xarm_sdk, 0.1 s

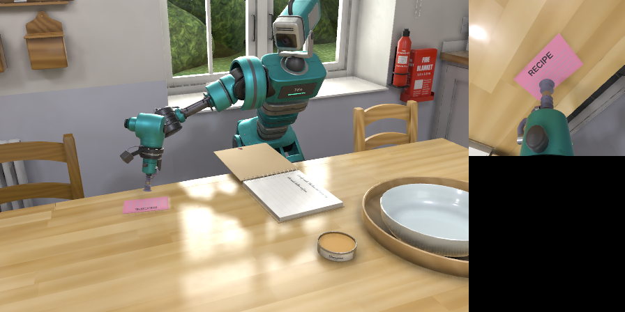R 367 -591 45, 15 -21 -97, -64 -77 7, 40. Camera 1495 -713 606, -87 30 -38, 33 94 -2
arm.set_servo_cartesian([367.0, -591.4, 45.0, 176.1, -14.6, -38.7])
arm.set_gripper_position(850)

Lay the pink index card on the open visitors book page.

arm.set_servo_cartesian([368.0, -593.5, 39.0, 176.6, -13.0, -38.8])
